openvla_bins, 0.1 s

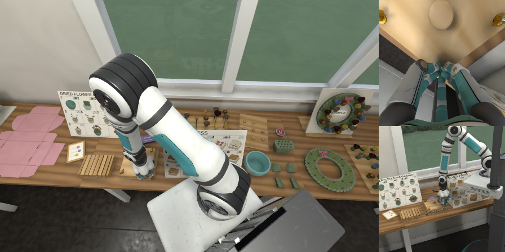R -224 246 884, 0 57 82, 98 15 -10, 6, tips 0 -16 146, 11 -5 149, 4 4 145, -7 9 148, -12 -6 145. Base. Camera 942, 0 -58 -82

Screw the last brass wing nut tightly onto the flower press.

128 128 128 128 128 127 10 128 127 128 129 128 128 129 129 128 127 129 128 128 128 128 128 128 128
